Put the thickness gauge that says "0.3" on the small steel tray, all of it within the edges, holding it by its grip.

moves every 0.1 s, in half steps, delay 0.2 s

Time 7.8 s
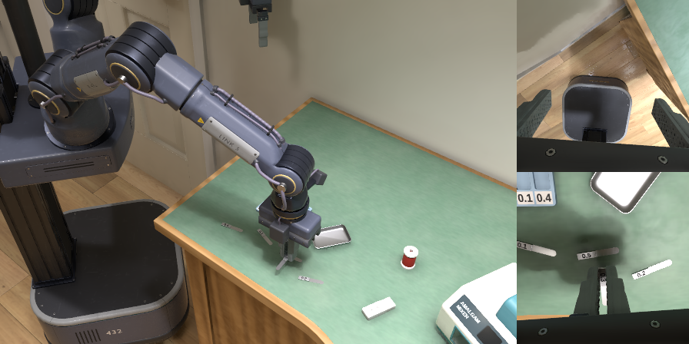C543 R515727427500600500580500440007e453627451 L499685569500600500521500402110e426604590

R543484533500534500500
R545490534500534500500
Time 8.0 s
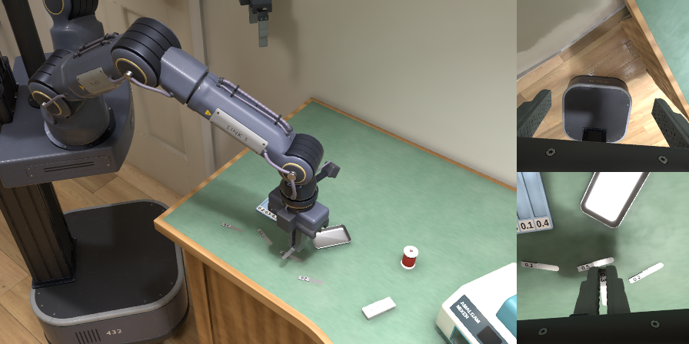C543 R520724430500600500572500431007e455627453 L499685569500600500521500402110e426604590

R545496534500534500500
R543500535498534499500
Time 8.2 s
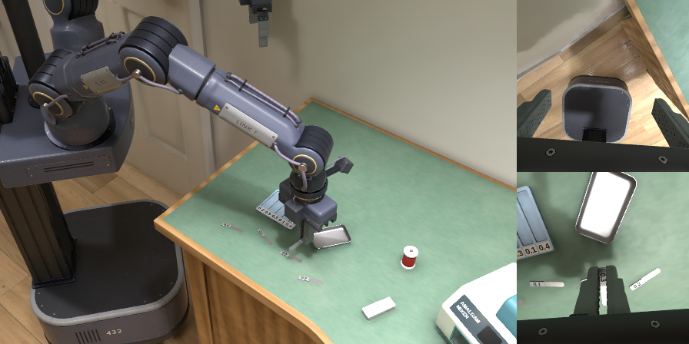C543 R524722433500600500563500422007e457629456 L499685569500600500521500402110e426604590

R542506534498534499500
R537510530500530500500
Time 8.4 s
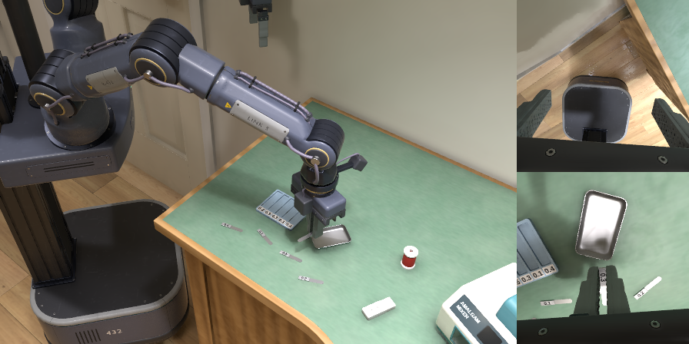C543 R529722437500600500553500415007e461631459 L499685569500600500521500402110e426604590

R528516520500526500500
R517516514500520500500
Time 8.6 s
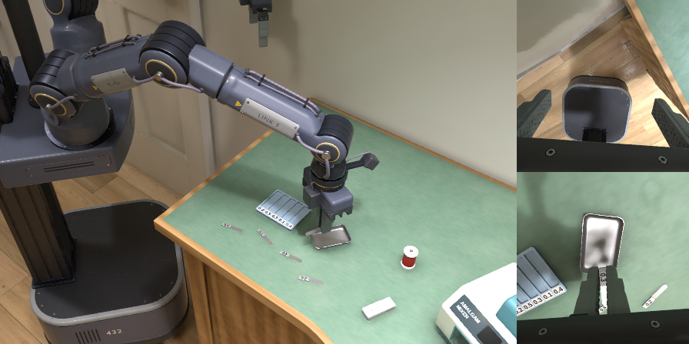C543 R534723441500600500541500409007e464634461 L499685569500600500521500402110e426604590

R506512508500512497500
R502506504500506497500
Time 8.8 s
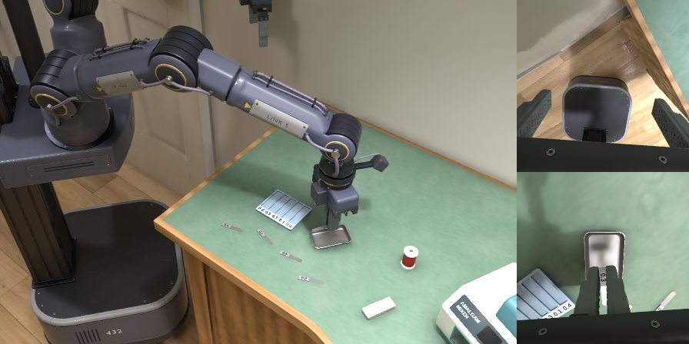C543 R537725443500600500532500405007e467637463 L499685569500600500521500402110e426604590

hold
hold
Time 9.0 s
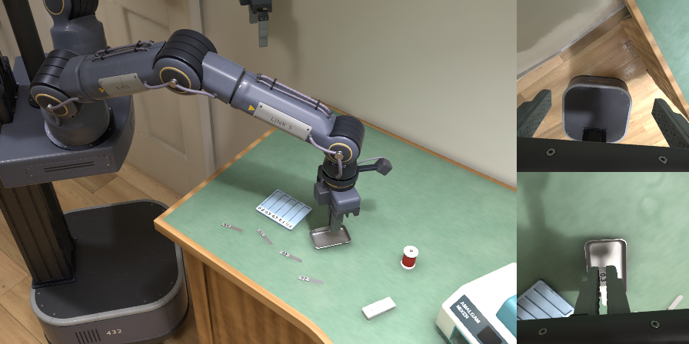C543 R539727444500600500527500404007e468639464 L499685569500600500521500402110e426604590

hold
R501504498
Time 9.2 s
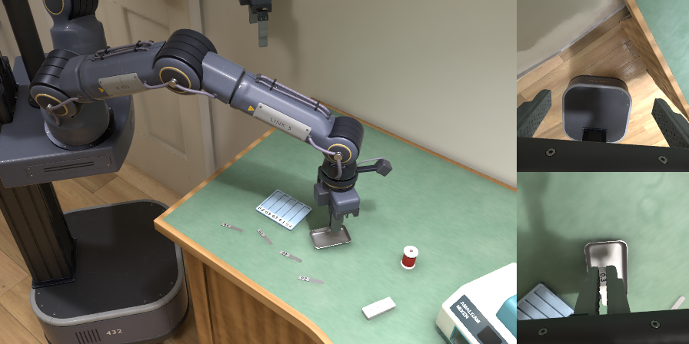C543 R539727444501600500526500403007e468639464 L499685569500600500521500402110e426604590

R508512496499502502500
R508520496
R504520498500502500500
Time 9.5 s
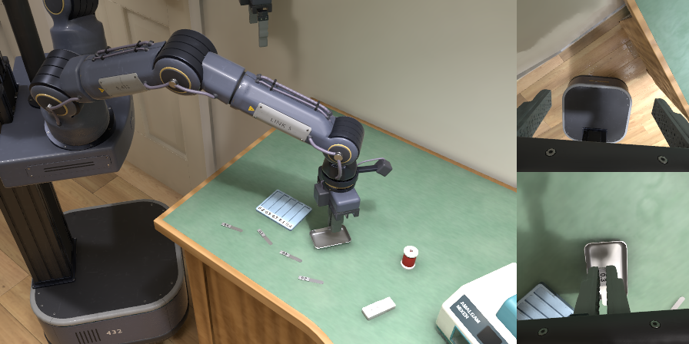C543 R539727444501600500526500404007e468639464 L499685569500600500521500402110e426604590

R500518500
R499512502
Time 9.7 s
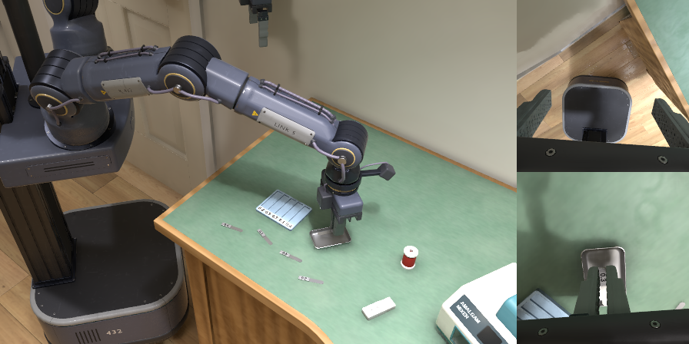C543 R540730443500600500525500403007e470643464 L499685569500600500521500402110e426604590

R497510503
R496506502
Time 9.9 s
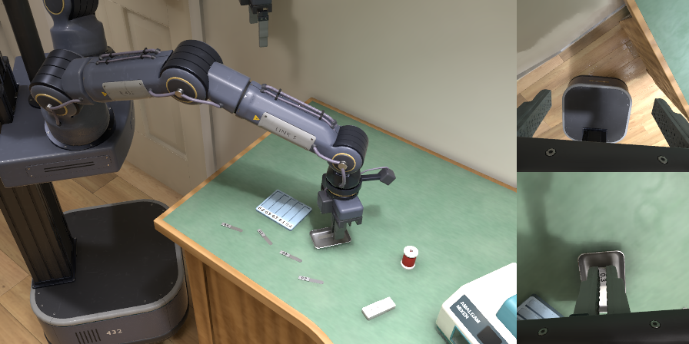C543 R541732443500600500525500403007e470644464 L499685569500600500521500402110e426604590

hold
R499498502
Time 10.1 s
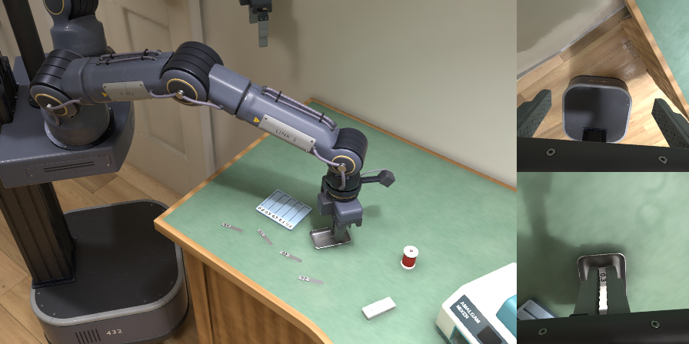C543 R541733443500600500525500403007e470645464 L499685569500600500521500402110e426604590

hold
hold
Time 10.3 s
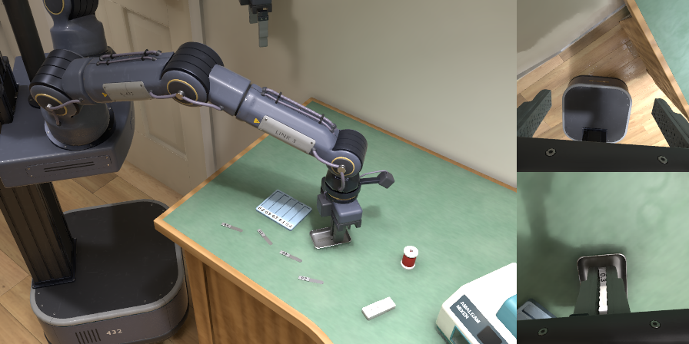C543 R540734443500600500525500403007e471645464 L499685569500600500521500402110e426604590

R497496500500500500510
R497496500500500500507
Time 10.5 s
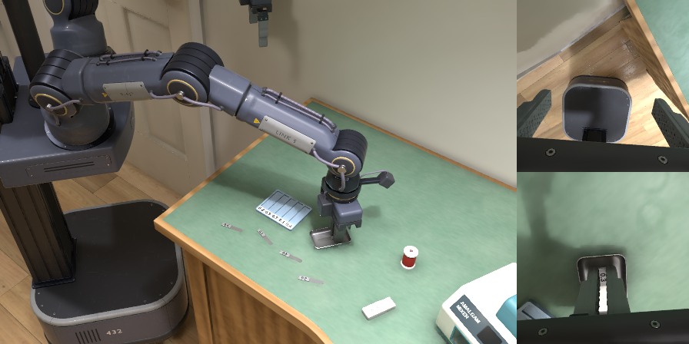C543 R541734443500600500525500403007e471645464 L499685569500600500521500402110e426604590

hold
hold
hold
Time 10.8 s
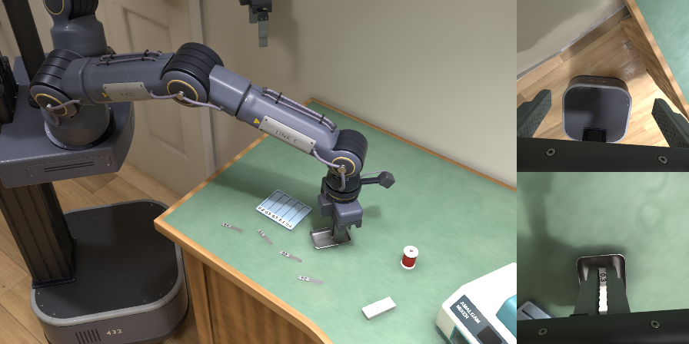C543 R541734443500600500525500403007e471645464 L499685569500600500521500402110e426604590

hold
hold
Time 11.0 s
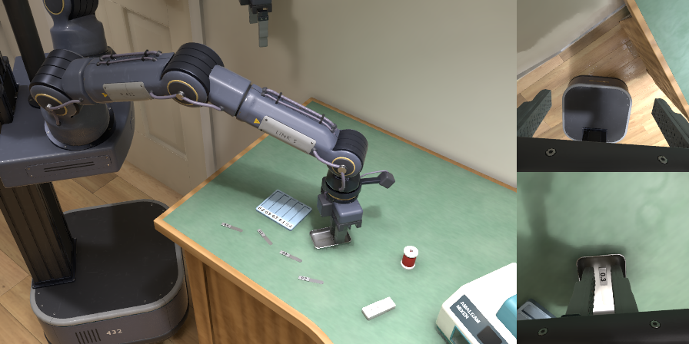C543 R541734443500600500525500403014e471645464 L499685569500600500521500402110e426604590

R497490503
R496478502
R495460503
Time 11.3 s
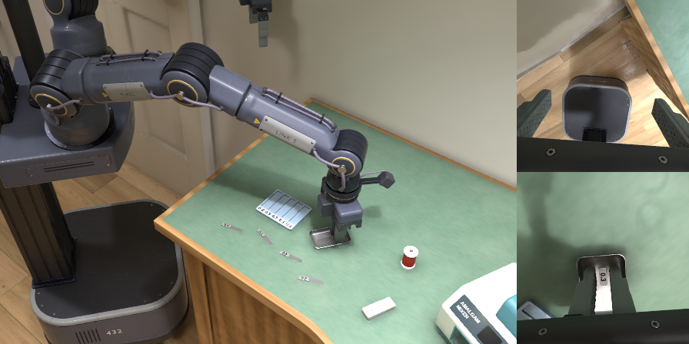C543 R541734443500600500525500403014e471645464 L499685569500600500521500402110e426604590

R489446504500500500521
R484432507
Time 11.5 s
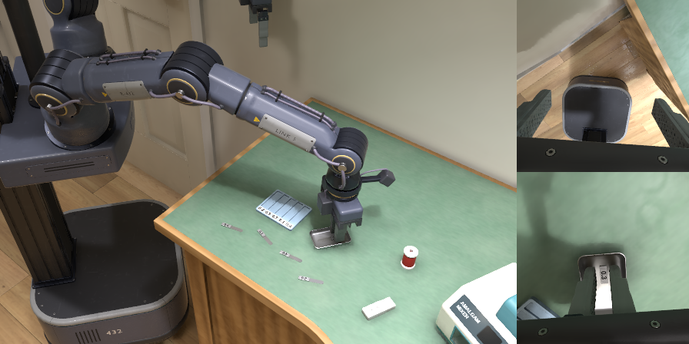C543 R541732443500600500525500403014e470644464 L499685569500600500521500402110e426604590

R478428508500500500536
R480438509
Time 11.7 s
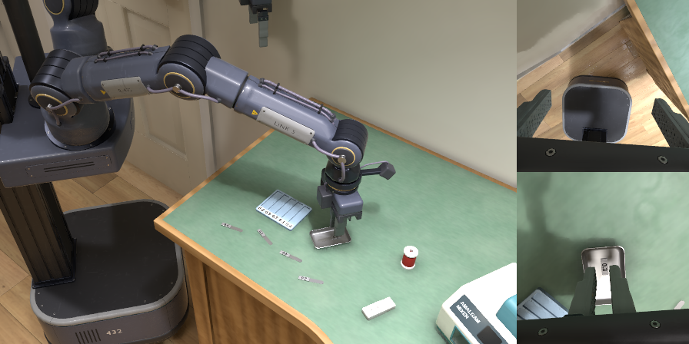C543 R540726443500600500525500403014e469640464 L499685569500600500521500402110e426604590

R484454507
R489476504
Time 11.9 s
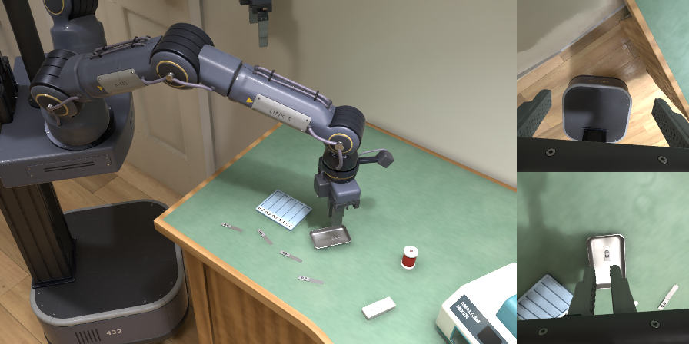C543 R538719444500600500525500403022e466635464 L499685569500600500521500402110e426604590

hold
hold
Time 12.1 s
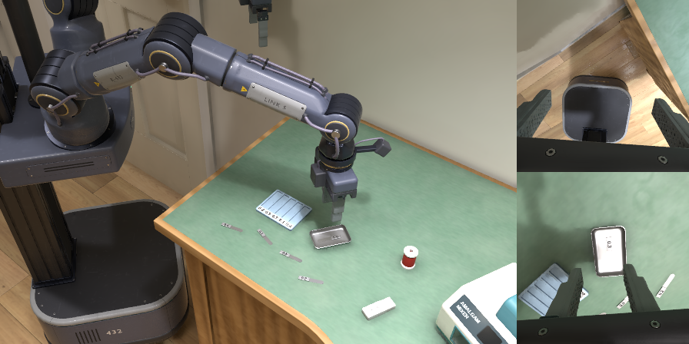C543 R536714445500600500525500403050e464631465 L499685569500600500521500402110e426604590

hold
hold
